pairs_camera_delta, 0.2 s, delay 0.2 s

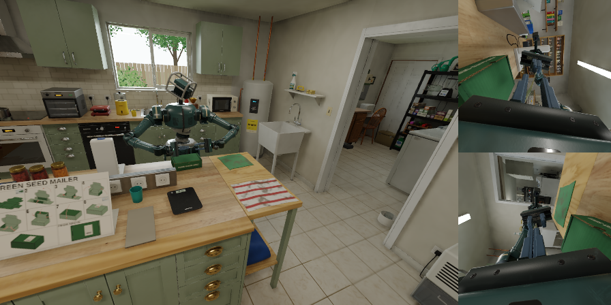R -318 -38 1453, 91 -13 39, 8 99 13, 0. L -254 -44 1488, -90 13 -42, -8 -99 -14, 26. Base. Camera 770, 6 -91 -42

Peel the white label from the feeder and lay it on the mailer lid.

R: position x=+0 y=+0 z=-1 | L: position x=-20 y=+2 z=-10 rotation rx=+0.1 ry=+0.0 rz=+0.0 | base forward=+0 left=+0 turn_left=+0.0
